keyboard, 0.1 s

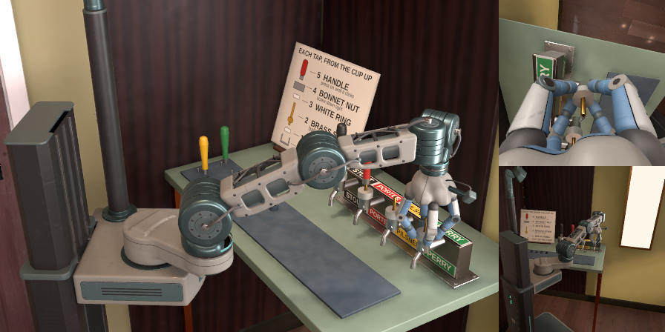R 382 884 1348, 0 100 0, -100 0 9, 33, tips 0 -24 156, 27 0 157, 0 28 157, -25 0 157. Base. Camera 1011, -1 46 89, 100 2 0

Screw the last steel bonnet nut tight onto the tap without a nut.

> e11 x16
